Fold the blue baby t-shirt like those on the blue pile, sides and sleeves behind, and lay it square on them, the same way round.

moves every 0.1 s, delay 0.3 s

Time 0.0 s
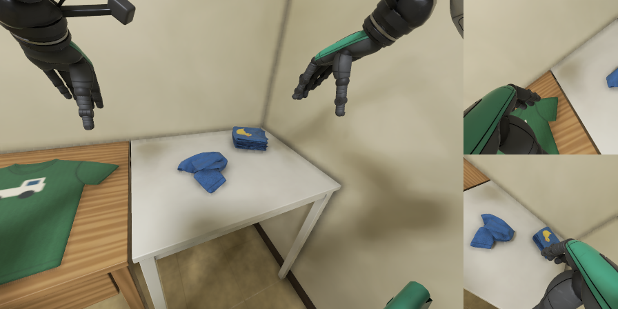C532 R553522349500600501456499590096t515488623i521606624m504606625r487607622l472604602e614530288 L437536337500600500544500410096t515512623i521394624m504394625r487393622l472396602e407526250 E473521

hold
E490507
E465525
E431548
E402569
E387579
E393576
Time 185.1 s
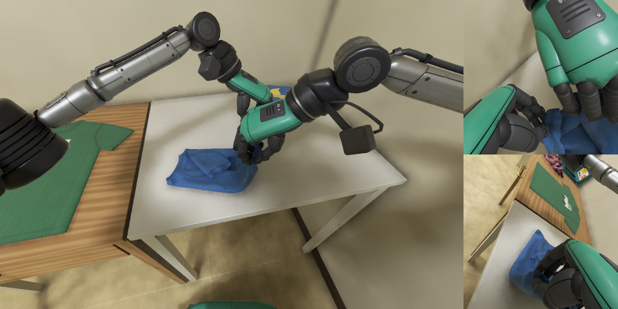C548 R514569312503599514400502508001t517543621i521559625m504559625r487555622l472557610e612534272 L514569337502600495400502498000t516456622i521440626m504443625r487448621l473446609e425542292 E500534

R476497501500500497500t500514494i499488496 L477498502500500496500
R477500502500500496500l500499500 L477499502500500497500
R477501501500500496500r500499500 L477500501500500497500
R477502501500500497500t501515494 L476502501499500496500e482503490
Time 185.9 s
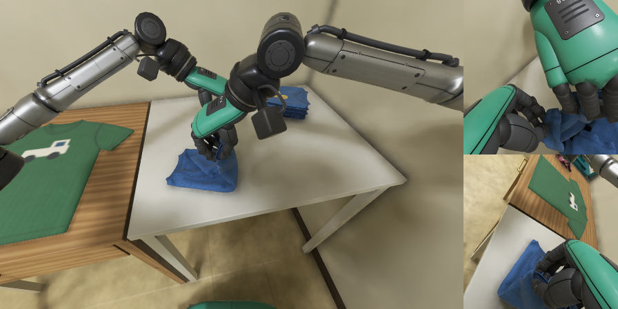C548 R494568313514598513401513507000t517543622i521559625m504558625r487553622l472556610e593530287 L495568339514599495401514498000t516455622i521440626m504443625r487448621l473446609e410546285 E500534

hold
hold
hold
hold
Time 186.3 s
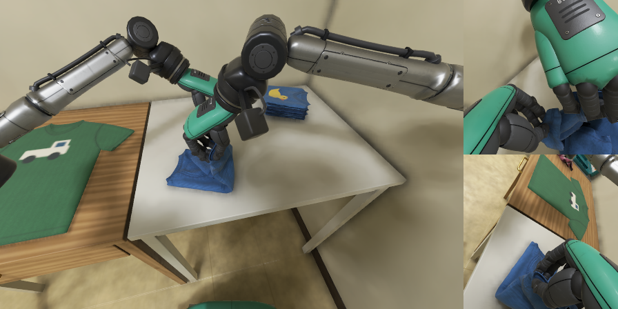C548 R494569314514598513401513508000t517543622i520559625m504557625r487553622l473555610e591529288 L494568339514599495401514498000t516455622i521440626m504443625r487448621l473446609e409546285 E500534

R490503501500500498500 L491504501500501498500
R480507502499500495500 L483508502500502496500
R473509503499501494500l500499500 L477510503500503495500
R473509503500501495500 L477510503499503495500
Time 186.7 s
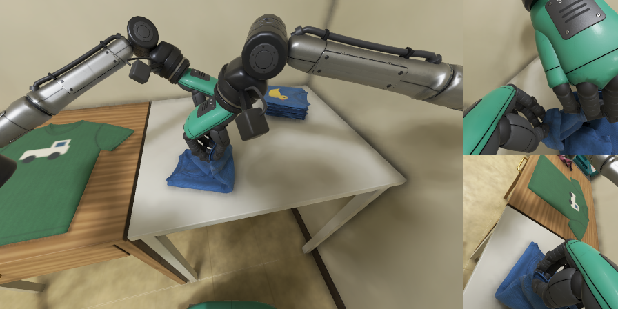C548 R493569314515598513401514508000t517543622i520559625m503557625r487553622l473555610e590529289 L493569339515599495401514499000t516455622i521440626m504443625r487448621l473446609e409546284 E500534

R478511502500501496500 L481511502499502496500
R483512501500502497500 L486513501500502496500
R485513501500502497500 L488514501500502497500
R484513501500502497500 L487514502500501497500
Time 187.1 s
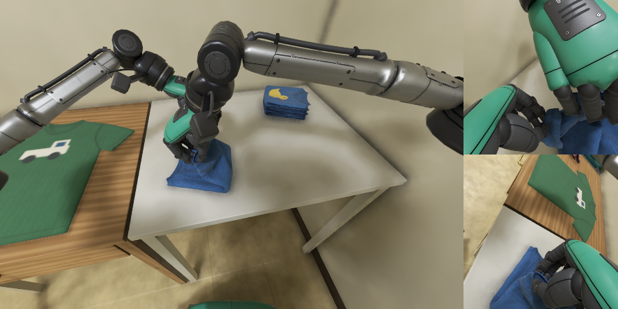C548 R483573315523597511403522508000t517543622i520559625m503557625r487553622l473554610e577528293 L485573340521598494402521502000t516455622i521440626m504443625r487448621l473446609e405550280 E500534

R484513502500501497500 L486514502500501497500
R485514502500501497500e480499503 L487514501500502497500
R487515501500501497500 L489515501500502497500
R490515501500501497500 L491516501500501497500
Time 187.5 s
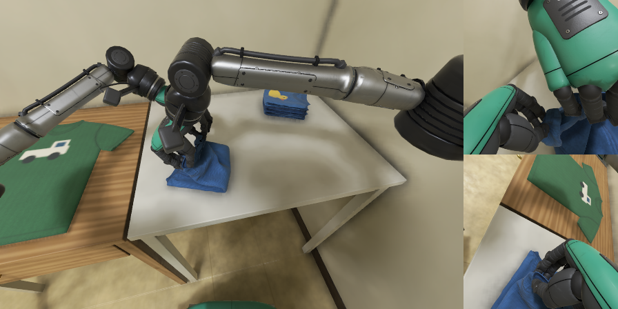C548 R476579316528595510404527511000t517543622i520559625m503557625r487553622l473554610e569530295 L479580341526596493404526505000t516455622i521440626m504444625r487448621l473446609e403554278 E500534

R491516501500501497500 L492516501500500497500
R491517502500501497500 L493516501500501497500
R491517502500501497500 L493516501500501497500
R492516501500501497500 L493516501499501497500e500504498
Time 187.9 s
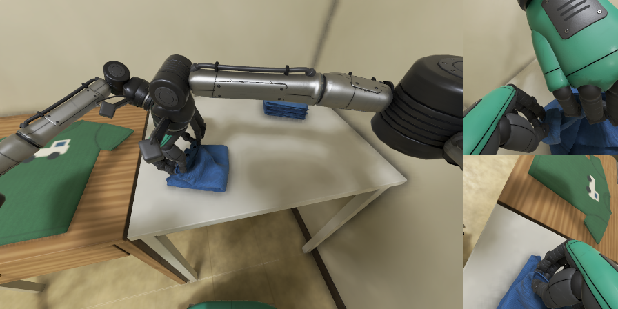C548 R472585316532594509406531512000t517543622i520559625m503557625r487553622l473554610e562530296 L476586342530595493405530506000t516455622i521440626m504444625r487448621l473446609e402557276 E500534

R495510500 L495510501
L498504501500500499500
hold
hold
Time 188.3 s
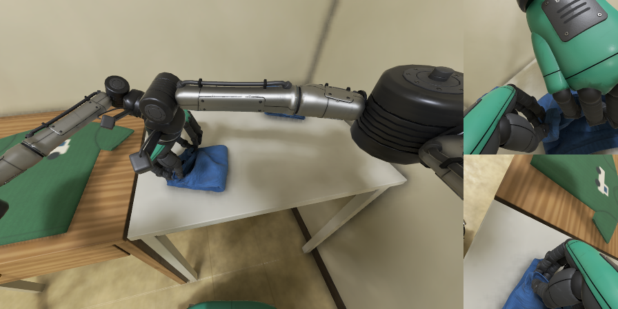C548 R469591317536593508407535513000t517543622i520559625m503557625r487553622l473554610e556533296 L473592342533594492406534507000t516455622i521440626m504444625r487448621l473446609e403559275 E500534

hold
hold
R500500500
L500499499
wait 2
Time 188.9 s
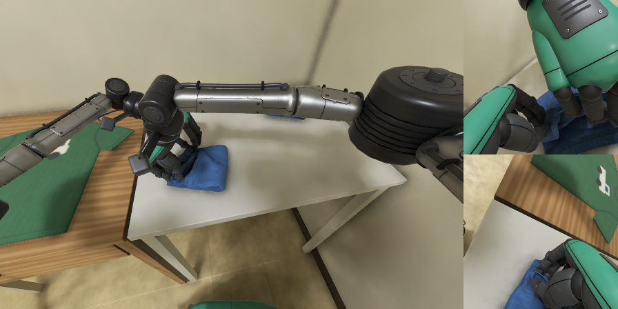C548 R469591317536593509407535513000t517543622i520559625m503557625r487553622l473554610e556533296 L473592342534594492406534507000t516455622i521440626m504444625r487448621l473446609e402559275 E500534

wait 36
R506496499500500502500 L506496500500500502500
R511492499500499503500 L512492499500499503500
R515490499501499504500 L515489498501499504500
R515490499501500503500 L515489498501499504500
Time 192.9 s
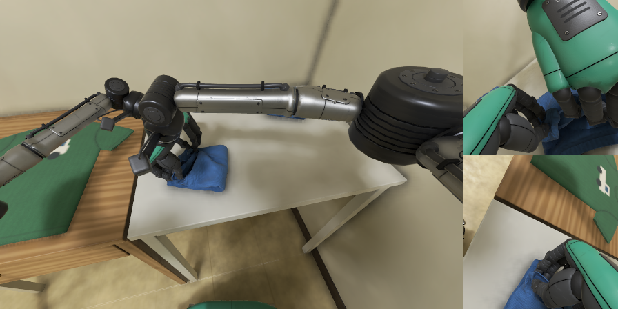C548 R469591317536593509407534513000t517543622i520559625m503557625r487553622l473554610e557533296 L473592342534594492406534507000t516455622i521440626m504444625r487448621l473446609e403559275 E500534

R515490499500500503500 L515489499501500503500
R514490499500499503500 L514490499500500503500
R514491499500499504500 L514490499500499504500
R513493499501500503500 L513491499
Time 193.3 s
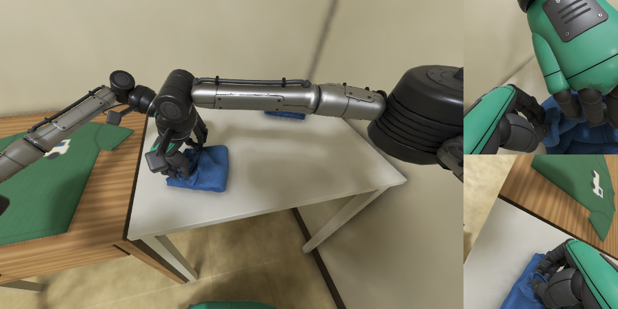C548 R475587317531595510405529513000t517543622i520559625m503557625r487553622l473554610e566532296 L479588342528596493404529506000t516455622i521440626m504444625r487448621l473446609e404557277 E500534

R504500499 L505499499
R493507500500500498500e490498502 L495508500500501498500
R487513501499500496500 L488514501500501497500
R486513501499501496500 L488514502500501497500
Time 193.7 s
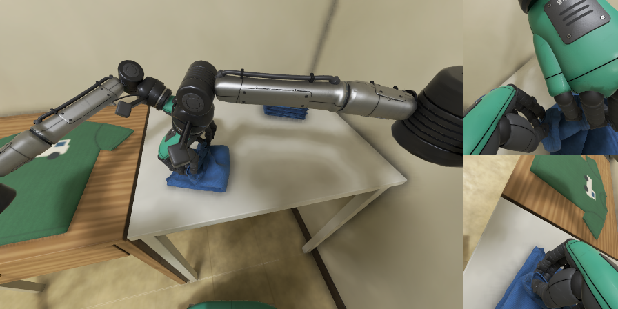C548 R480584316526596511404525512000t517543622i520559625m503557625r487552622l473554610e572532294 L484584341525597493403525505000t516455622i521440626m504444625r487448621l473446609e406555279 E500534

R488513500499501497500 L489513501500501497500
R489512500500501497500 L491512501500501497500
R493508500 L494508500500500498500
hold
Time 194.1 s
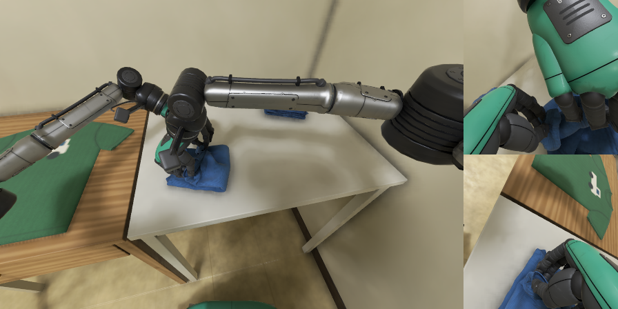C548 R475590317531595509405530513000t517543622i520559625m503557625r487552622l473554610e565533296 L480590342529596493405529507000t516455622i521440626m504444625r487448621l473446609e405558277 E500534

hold
hold
L500500500
hold
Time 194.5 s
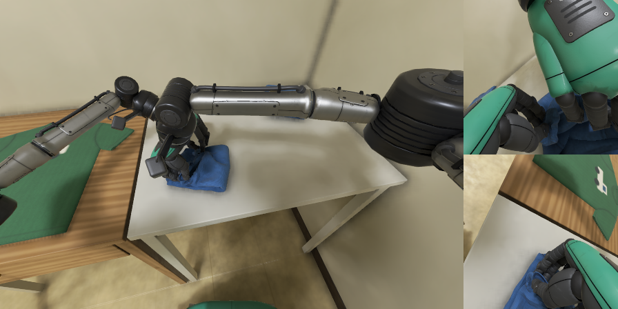C548 R473592317533594509406531513000t517543622i520559625m503557625r487552622l473554610e562533296 L478592342530595493405531507000t516455622i521440626m504444625r487448621l473446609e404559276 E500534

R499500500500500502500t500514494i500489496m501496497r500501500l499502500 L499500500500500501500t501488495i499512496m500504498r500499500l499499501
R499500500501500504500t499502499i500497498m501502499r500507500l500506500 L499499500500500504500t500500499i499504498m500498499r500492501l499493501e499493502
R499500500501500506500t498488502i500506500m500509500r500511500l498513500 L499499500500500506500t499514502i500495499m500491500r500488500l500487500
R498500499501500507500t498483502i500509500m500510500r500514500l501511500 L498499501501500507500t499519502i500491499m500489500r500485500l501487500
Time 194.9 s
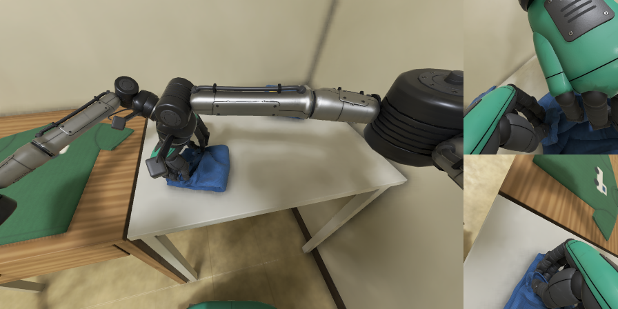C548 R473592317531595510405529513000t517543622i521559625m504557625r487553622l472555609e563533296 L478592342529595493405530507000t516456622i521440626m504443625r487447621l472445609e404559276 E500534

R498500500501500507500t499482502i500510501m500509501l500510500 L498501500501500507500t499519502i500490500m500490501r500491500l501491499
R498500500501500507500t500491500i500505500m500504500r500506500l501506500 L498500500501500507500t499510501i500495501m500495501r500495500l500495500
R498500500501500507500t500497500m500501500 L498500500500500507500t500503500m500499500
R498501499501500507500 L498499500500500507500
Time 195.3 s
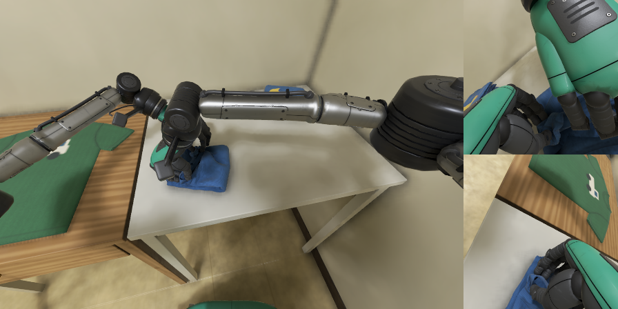C548 R471592317523597511403521514024t515528624i521567625m504567625r487567622l473567610e566536295 L477592342521598493403521507024t515472624i521433625m504433625r487433622l473432609e404556278 E500534

R499500499501501507500 L498500500500500507500t500499500
R498500500501501507500 L498500500501500507500
R497500500501500507500 L497500500501500506500
R496500500501500507500 L496500500501500507500
